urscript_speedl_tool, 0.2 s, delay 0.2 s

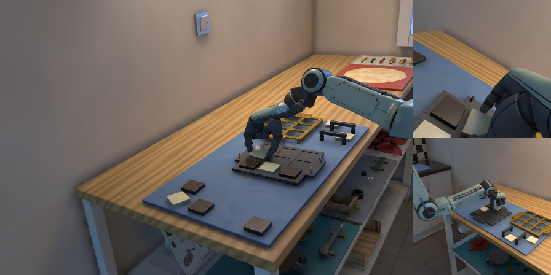R 114 509 1070, -20 98 -6, -82 -14 55, 26, tips 20 25 149, 19 88 150, 8 53 78, -13 50 69. Camera 559, -4 39 92, 100 9 0

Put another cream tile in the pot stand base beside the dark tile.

speedl(in_tool([-0.010, 0.005, 0.012, 0.29, 0.28, 0.14]), a=5)
rq_move(205)
set_thumb([-0.007, -0.025, 0.004])
set_index([-0.002, 0.028, 0.006])
set_middle([0.000, 0.000, 0.000])
set_ring([0.000, 0.000, 0.000])
